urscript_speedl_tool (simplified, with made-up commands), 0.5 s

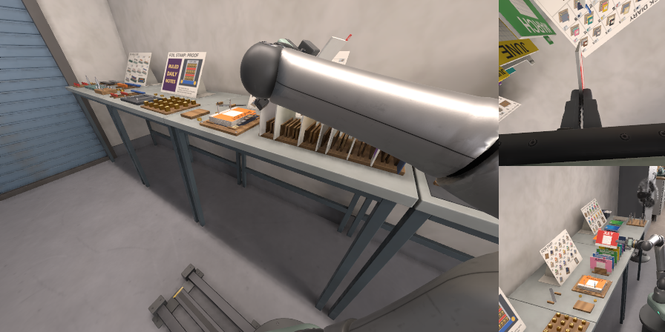R 153 24 478, 58 0 82, -69 -54 48, 3. Base. Head -9 34. Camera 256, 0 56 83, 100 0 0

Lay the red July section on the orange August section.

speedl(in_tool([0.173, 0.195, 0.000, 0.00, 0.00, 0.81]), a=5)
rq_move(255)
set_base([0.000, 0.000, 0.000])
set_head([0.00, 0.00])
